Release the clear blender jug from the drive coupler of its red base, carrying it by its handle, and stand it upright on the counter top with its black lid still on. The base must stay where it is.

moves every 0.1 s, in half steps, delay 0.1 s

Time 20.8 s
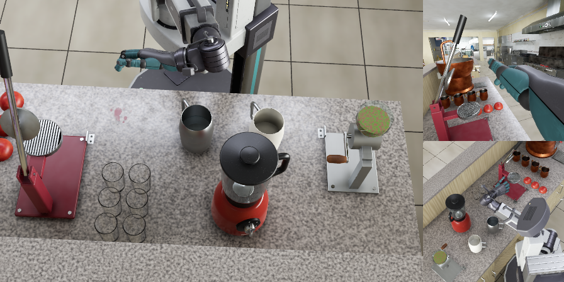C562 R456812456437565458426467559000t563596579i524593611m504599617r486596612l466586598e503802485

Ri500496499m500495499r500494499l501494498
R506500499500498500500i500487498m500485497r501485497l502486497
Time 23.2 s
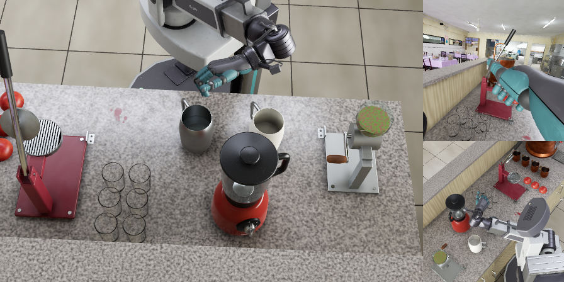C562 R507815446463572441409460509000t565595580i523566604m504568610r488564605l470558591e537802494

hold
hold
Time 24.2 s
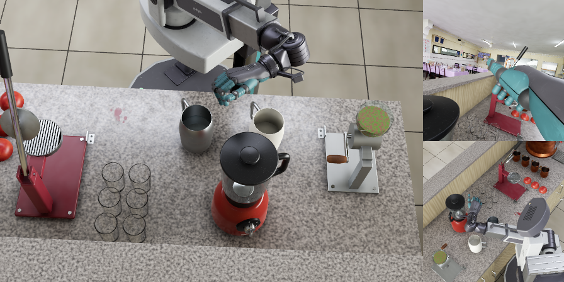C562 R523813436459565436419441491000t565595580i523566604m504568610r488564605l470558591e550807491

R573494454511474526500
R575494453515474524500
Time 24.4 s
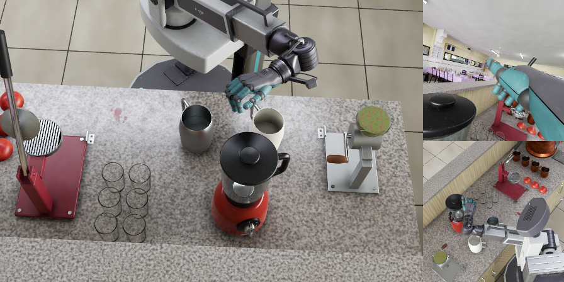C562 R529812432458564435425435484000t565595580i523566604m504568610r488564605l470558591e553808490

R575498453514474522500
R575502453516474521500
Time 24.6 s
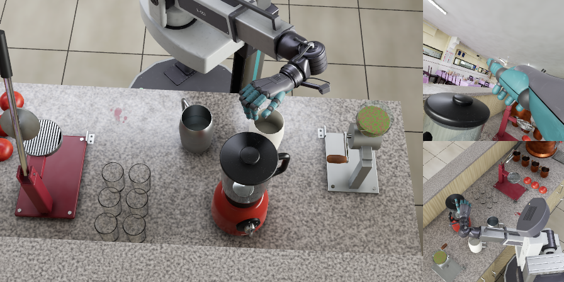C562 R538812427458563435434430474000t565595580i523566604m504568610r488564605l470558591e558809488

R575504453518474522500
R575506453520474521500
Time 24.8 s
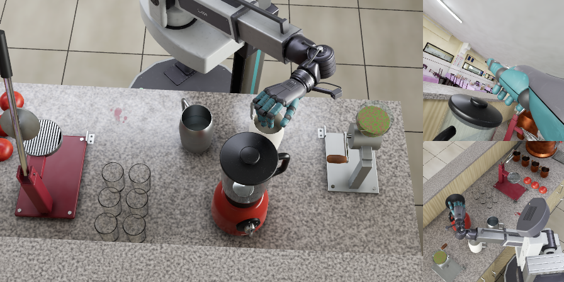C562 R549812421459564435445426461000t565595580i523566604m504568610r488564605l470558591e566809484

R574506456521474518500
R572506457521474518500
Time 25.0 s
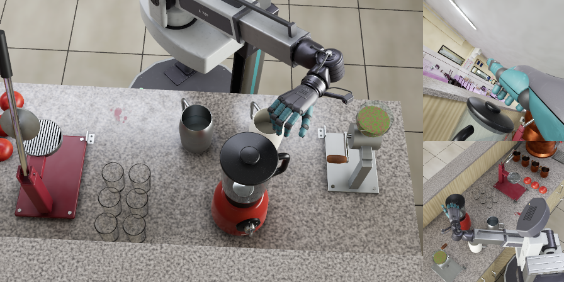C562 R555813417460565436453425454000t565595580i523566604m504568610r488564605l470558591e569809482

R567512460520476516500
R558520464517478513500
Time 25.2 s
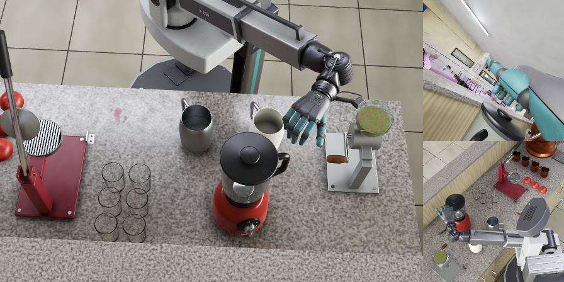C562 R564814413461567437463426444000t565595580i523566604m504568610r488564605l470558591e573808479

R541534472514484508500
R523544481510490505500
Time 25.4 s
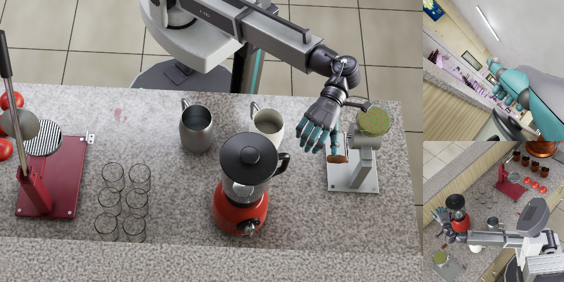C562 R571817409462569439472428436000t565595580i523566604m504568610r488564605l470558591e577808476

R509542487504494502500
R500532493503496501500
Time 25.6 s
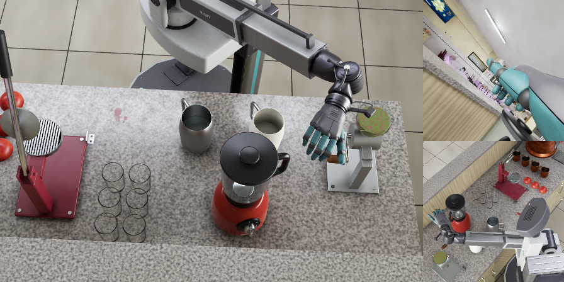C562 R574822407462571440476430432000t565595580i523566604m504568610r488564605l470558591e579811474

R496518498
hold
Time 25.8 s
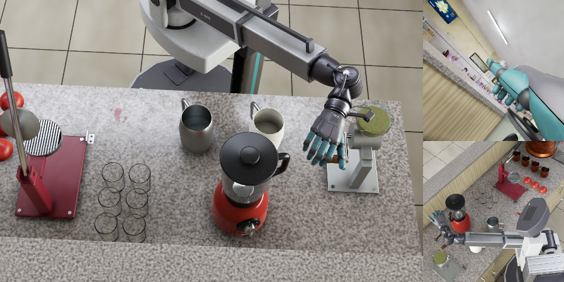C562 R575826406463571440478431431000t565595580i523566604m504568610r488564605l470558591e579814474

R496498500499500498500
hold
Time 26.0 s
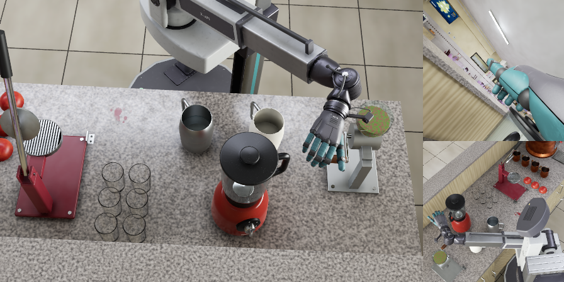C562 R575827406463571440478431431000t565595580i523566604m504568610r488564605l470558591e578815474

hold
R486510497
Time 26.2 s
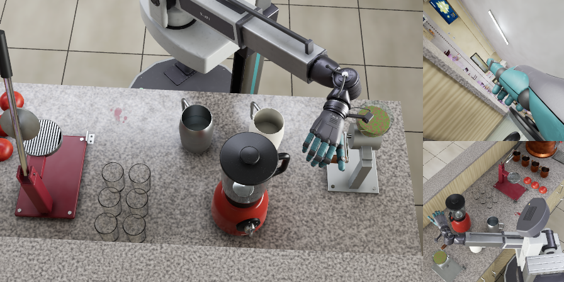C562 R575826406463571440478431431000t565595580i523566604m504568610r488564605l470558591e578815474

R477520493
R468530490
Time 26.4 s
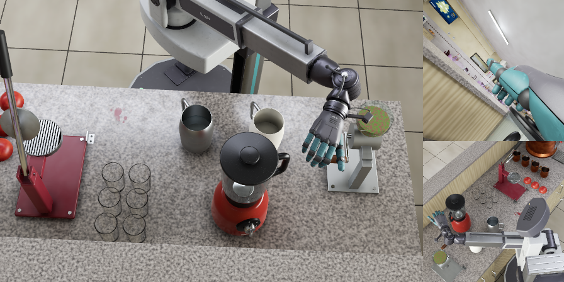C562 R573828405463571440478431431000t565595580i523566604m504568610r488564605l470558591e576817473

R464538487
R472542489500502500500
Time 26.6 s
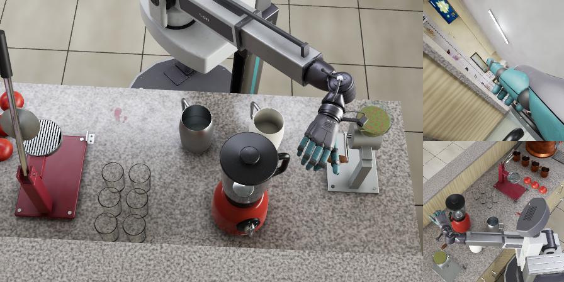C562 R571831404463571440478431432000t565595580i523566604m504568610r488564605l470558591e575818473

R483540492
R490536495
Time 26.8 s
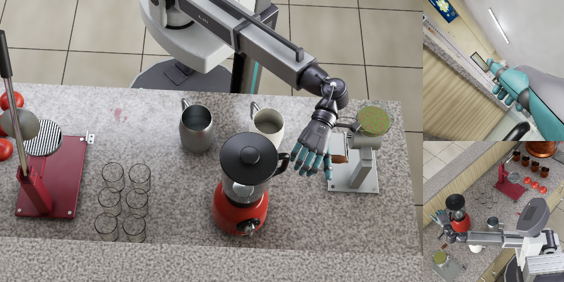C562 R568835403463571440477431432000t565595580i523566604m504568610r488564605l470558591e572823472

R492530498
R491518508500498500500
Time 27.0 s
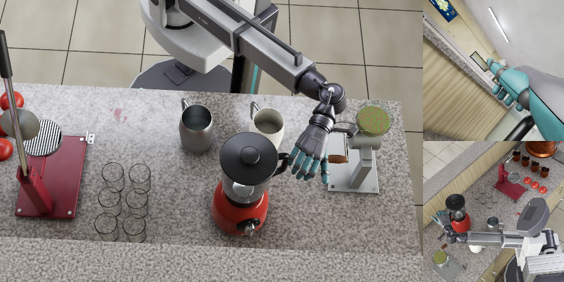C562 R567840402462571440477431432000t565595580i523566604m504568610r488564605l470558591e572826471

R490510518
R489502524500496500500
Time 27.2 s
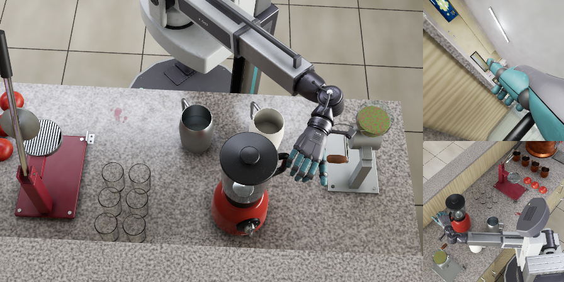C562 R566842403463571440478430432000t565595580i523566604m504568610r488564605l470558591e571829472

R489496524500494500500
R486494527500492500500
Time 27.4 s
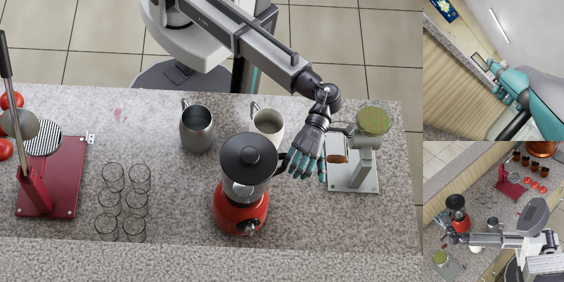C562 R565843406464571439479430431000t565595580i523566604m504568610r488564605l470558591e568829476

R485494536500490500500
R483494544500488500500l500499500
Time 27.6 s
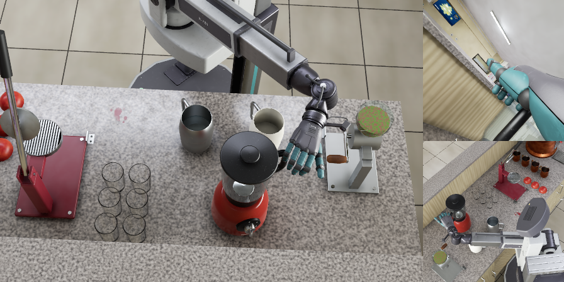C562 R565842408465571438481430431000t565595580i523566604m504568610r488564605l470559591e567829478

R482496551500484500500
R481498552500482500500
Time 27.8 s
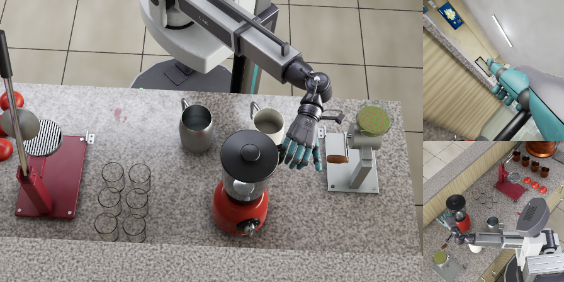C562 R563842413468571437484430430000t565595580i523566604m504568610r488564605l470558591e563829483

R478500552500484500500
R473500548501484497500
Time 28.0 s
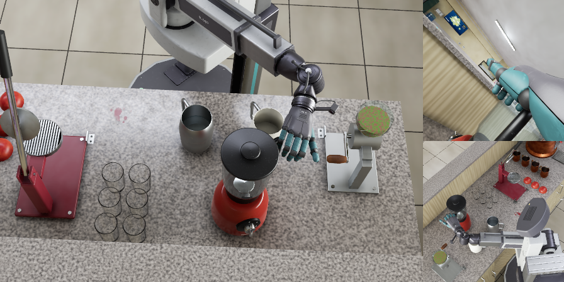C562 R561842420473570434490430429000t565595580i523566604m504568610r488564605l471558591e555829493

R472500541502484499500
R479498527500488500500l499500500
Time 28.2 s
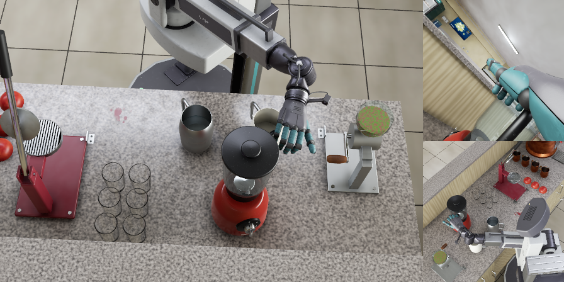C562 R559842424476571433493430429000t565595580i523566604m504568610r488564605l471558591e552829496

R492496514
R512490516
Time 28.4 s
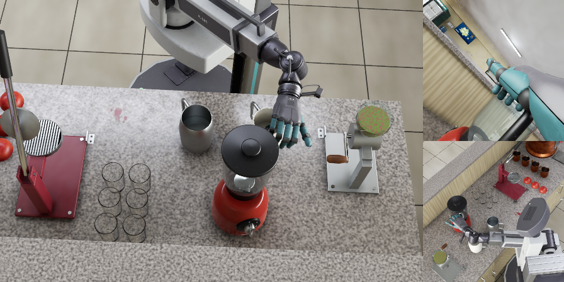C562 R557842427480571432497430428000t565595580i523566604m504568610r488564605l471558591e548830500

R525484522l499500499
R525484522
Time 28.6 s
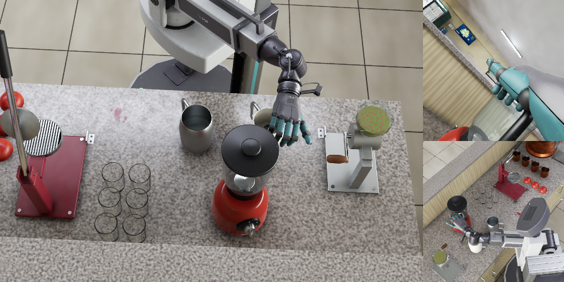C562 R558841428480571432497430428000t565595580i523566604m504568610r488564605l470558591e549829501

R520488516
R511494510l501500501
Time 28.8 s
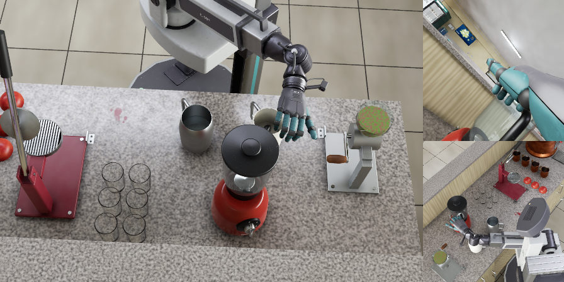C562 R562839431480571432497430428000t565595580i523566604m504568610r488564605l469558591e551828503

hold
hold
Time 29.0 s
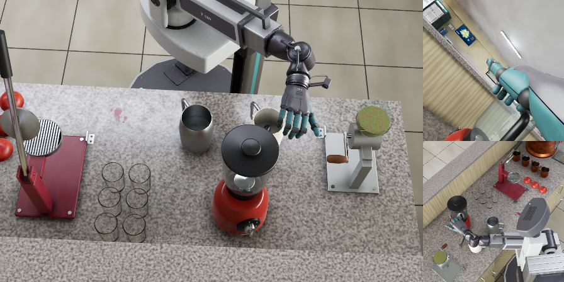C562 R563838432480571432497430428000t565595580i523566604m504568610r488564605l470558591e553827504

hold
R496494500501494497500
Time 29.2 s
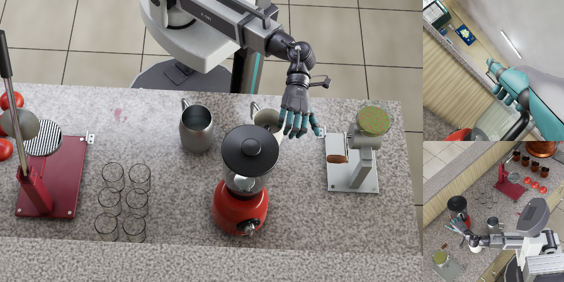C562 R563839432480571432497430428000t565595580i523566604m504568610r488564605l470558592e553827504

R497490499500488496500
R496488498499482491500
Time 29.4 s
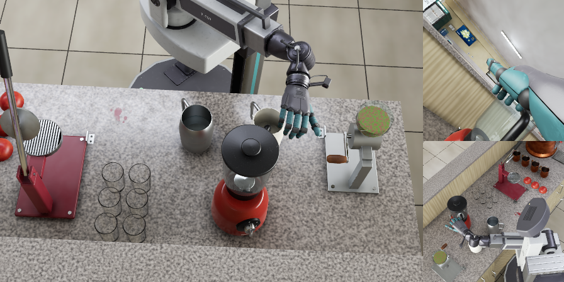C562 R564838432482571432498430428000t565595580i523566604m504568610r488564605l470558592e552827504

R499484498500476488500
R501482497497472488500
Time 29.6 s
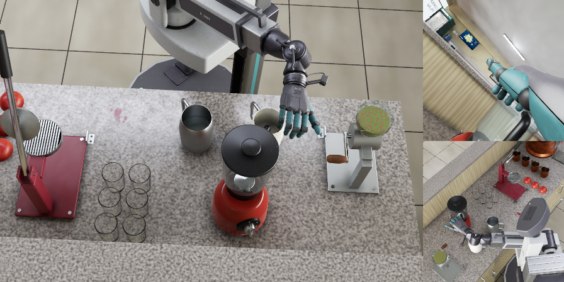C562 R564837432488571431501430428000t565595580i523566604m504568610r488564605l470558592e549826505

R502482496494468487500
R502482496492466484500
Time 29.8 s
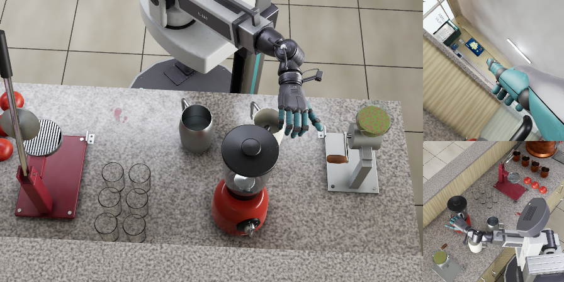C562 R565835432498571430505430429000t565595580i523566604m504568610r488564605l470558592e544825505

R502480496489466483500
R502480496487468482500
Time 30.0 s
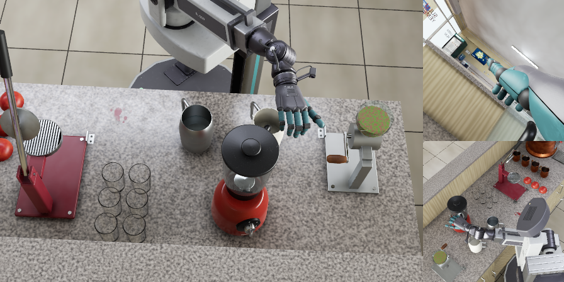C562 R566833431511569429510428432000t565595580i523566604m504568610r488564605l470558592e538825504

R501482497486470481500
R499482498483472480500
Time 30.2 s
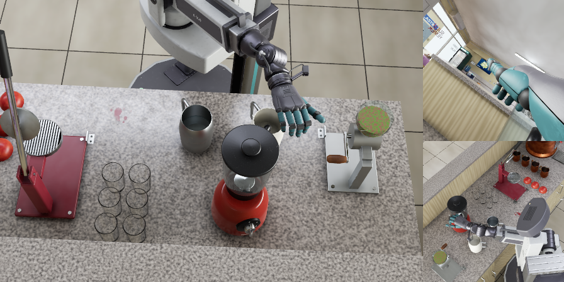C562 R567831431524565428513424437000t565595580i523566604m504568610r488564605l470558592e533826503

R497482499480474479500
R496484500480478479500
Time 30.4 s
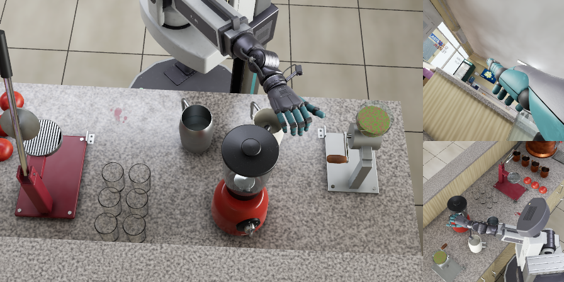C562 R568829430537558427514419443000t565595580i523566604m504568610r488564605l470558592e529829502

R494484501480484479500
R496488505480486479500
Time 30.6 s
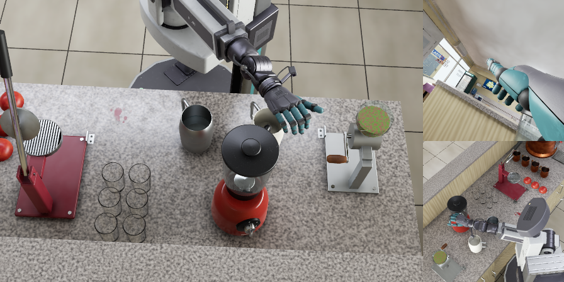C562 R568827430547549427512414450000t565595580i523566604m504568610r488564605l470558592e525832500

R494490506482488478500
R492490505482492478500
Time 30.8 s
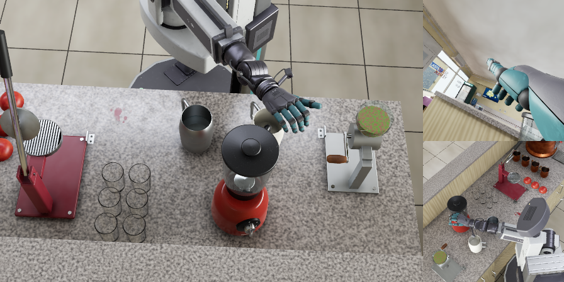C562 R569825431554540426507410457000t565595580i523566604m504568610r488564605l470558592e524835499

R490490506480496475500
R489492509479500471500
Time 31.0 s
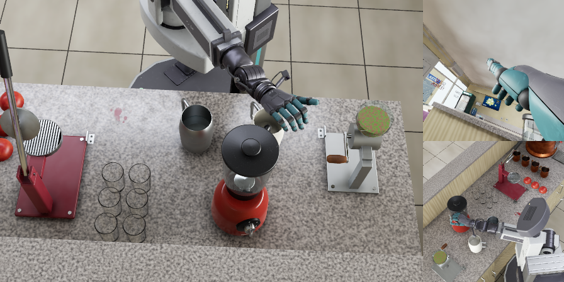C562 R568824432561527425499406465000t565595580i523566604m504568610r488564605l470558592e523841498

R487494513480504468500
R485496514483506468500
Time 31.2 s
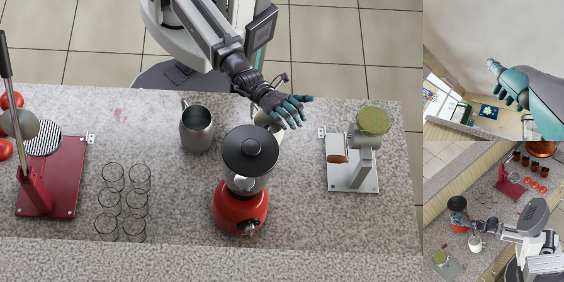C562 R567822433563514423488405473000t565595580i523566604m504568610r488564605l470558592e524846499

R483494515486510466500
R481494519489514467500
